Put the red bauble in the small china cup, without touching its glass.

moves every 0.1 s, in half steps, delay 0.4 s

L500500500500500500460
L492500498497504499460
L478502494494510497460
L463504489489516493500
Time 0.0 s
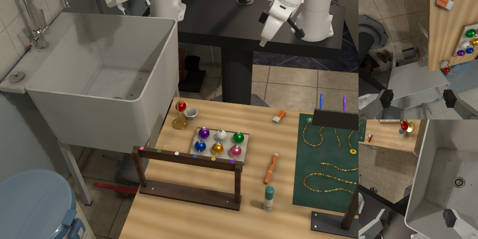C547 R445698586529589466405531501080e420625717 L560710535459591495462478410080e630607626

L451506485482520490461
L445506481480524489500
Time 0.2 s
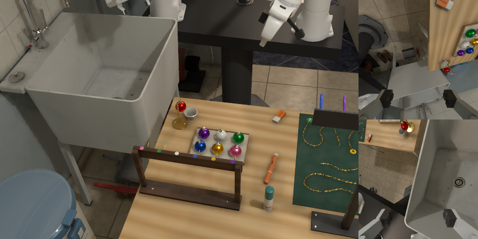C547 R445698586529589466405531502080e420625717 L560710535459591494461477411080e630607626

L441508483478524487500
L444508484480524486500
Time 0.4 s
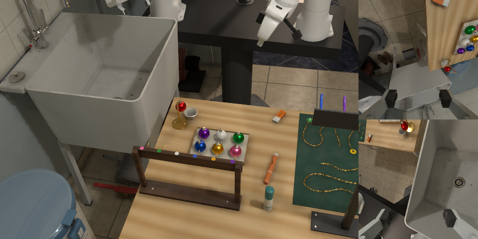C547 R445698586529589466405531502080e420625717 L556711534461592493455475414046e628607624

L444508484479524484500
L446508483479524484500
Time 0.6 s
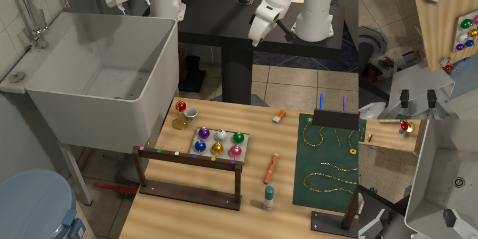C547 R445698586529589466405531502080e420625717 L551711532464593490449472419028e626607622

L447510485481524483500
L447510485481524483500
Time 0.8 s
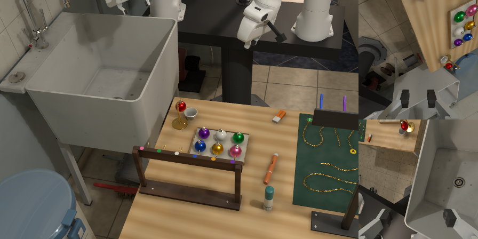C547 R445698586529589466405531502080e420625717 L543712530469594486437468429028e621608617

L446512483481524483500
L444512484483524482500
